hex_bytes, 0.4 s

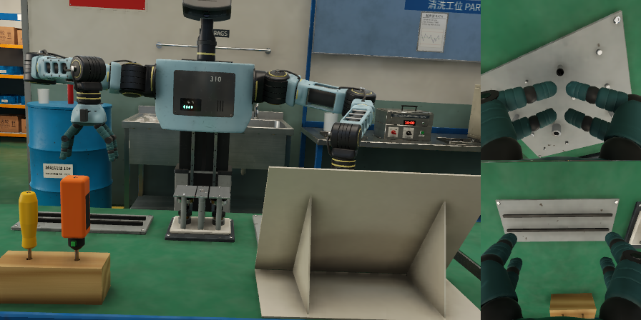R -386 234 1153, 0 100 0, 100 0 3, 109, tips 18 -62 131, 19 63 131, -19 63 131, -19 -62 131. L 274 366 1110, 0 100 0, -37 0 -93, 8, tips 18 13 108, 19 -12 107, -19 -13 107, -19 12 107. Base. Camera 415, 1 19 98, 100 -5 0

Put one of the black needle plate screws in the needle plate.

80080080080080080006F8008008008008008008008008008008008008037F9857800800800E22800800800800800800800800800800800800800800800
